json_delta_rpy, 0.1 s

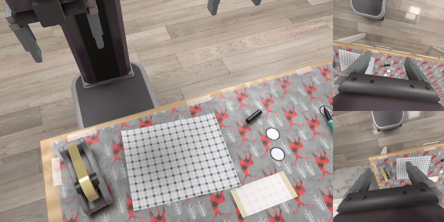R 410 -52 249, 0 0 -100, 0 100 0, 94. L 360 300 220, 0 0 -100, 0 100 0, 94. Camera 770 -2 573, -48 18 -86, 33 95 1

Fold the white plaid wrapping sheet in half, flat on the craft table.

{"right": {"position": {"x": 0.0, "y": 0.2, "z": 0.0}}, "left": {"position": {"x": 0.1, "y": -0.1, "z": 0.0}}}
